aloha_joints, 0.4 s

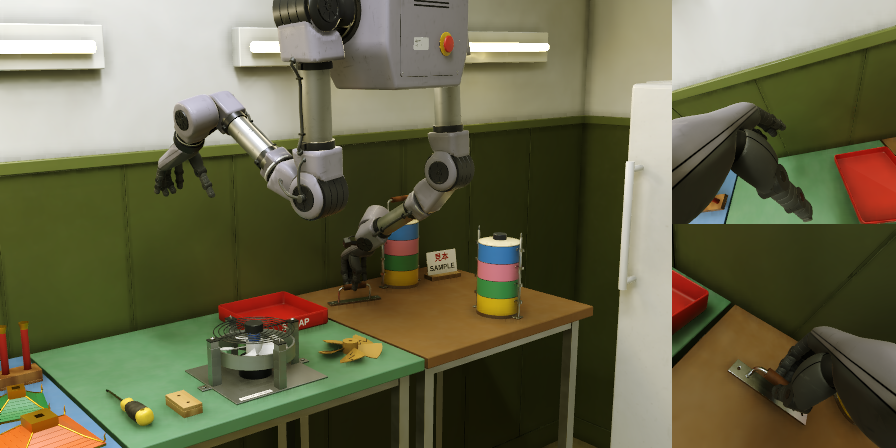R joints -10 1 67 -30 -26 47, 375 -314 51, 0 0 -100, 92 -39 0, 10, tips 15 34 124, 21 59 125, 5 59 125, -12 58 121, -30 54 109. L joints -5 -4 132 12 -87 10, 423 195 381, 4 -34 -94, -100 -3 -3, 96, tips 15 12 123, 26 -105 124, 5 -106 125, -16 -106 122, -40 -102 103. Torso joints 783. Base. Camera -986 1355 664, 63 -75 -20, -76 -65 -1
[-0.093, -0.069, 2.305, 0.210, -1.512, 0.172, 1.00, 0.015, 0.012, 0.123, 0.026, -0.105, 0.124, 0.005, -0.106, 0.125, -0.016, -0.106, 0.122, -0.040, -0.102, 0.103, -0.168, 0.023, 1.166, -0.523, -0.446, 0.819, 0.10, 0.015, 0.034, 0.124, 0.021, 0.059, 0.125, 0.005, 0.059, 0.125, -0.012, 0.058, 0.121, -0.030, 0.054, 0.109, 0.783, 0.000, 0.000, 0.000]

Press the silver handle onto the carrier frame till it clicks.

[-0.093, -0.070, 2.305, 0.209, -1.511, 0.172, 1.00, 0.015, 0.012, 0.123, 0.026, -0.105, 0.124, 0.005, -0.106, 0.125, -0.016, -0.106, 0.122, -0.040, -0.102, 0.103, -0.244, 0.034, 1.431, -0.417, -0.649, 0.752, 0.00, 0.019, 0.066, 0.108, 0.019, 0.040, 0.117, 0.005, 0.048, 0.120, -0.012, 0.053, 0.119, -0.030, 0.054, 0.109, 0.783, 0.000, 0.000, 0.000]
